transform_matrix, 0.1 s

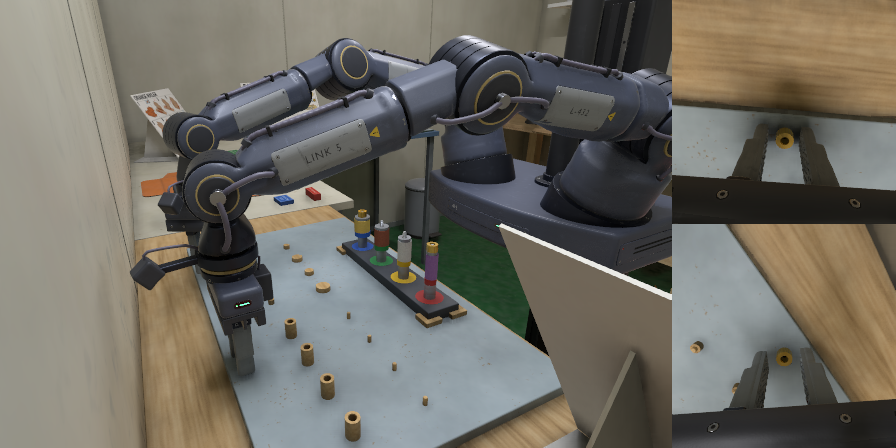R 685 -104 847, 0 0 -100, 87 -50 0, 29. L 690 132 828, 0 0 -100, 0 -100 0, 29. Base. Camera 756 577 1174, -39 -85 -37, -90 43 -3
right matrix: 0.497 0.867 -0.001 0.685 0.867 -0.497 -0.003 -0.104 -0.003 0.001 -1.000 0.847; gripper: 0.029
left matrix: 1.000 0.003 -0.002 0.690 0.003 -1.000 0.002 0.132 -0.002 -0.002 -1.000 0.828; gripper: 0.029
base: 0.000 0.000 0.000

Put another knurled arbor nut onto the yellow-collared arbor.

right matrix: 0.497 0.868 -0.001 0.685 0.868 -0.497 -0.003 -0.104 -0.003 0.001 -1.000 0.847
left matrix: 1.000 0.011 0.000 0.690 0.011 -1.000 -0.005 0.132 0.000 0.005 -1.000 0.828; gripper: 0.000
